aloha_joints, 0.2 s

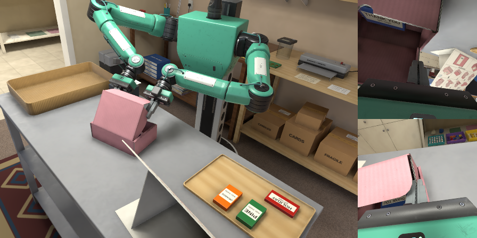R joints 112 37 -126 117 -148 66 111, 668 -180 955, 84 -6 -54, -10 -99 -5, 2. L joints 78 22 -85 106 22 -88 87, 675 16 956, 85 1 -53, -4 100 -4, 2. Torso joints 561. Base. Camera 1412 532 1528, -75 -38 -55, -49 87 6
[1.368, 0.378, -1.485, 1.857, 0.388, -1.527, 1.522, 0.02, 1.953, 0.644, -2.197, 2.047, -2.585, 1.147, 1.943, 0.02, 0.561, 0.000, 0.000, 0.000]

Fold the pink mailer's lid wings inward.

[1.348, 0.406, -1.528, 1.896, 0.279, -1.495, 1.538, 0.00, 1.925, 0.664, -2.221, 2.077, -2.723, 1.169, 1.968, 0.16, 0.561, 0.000, 0.000, 0.000]
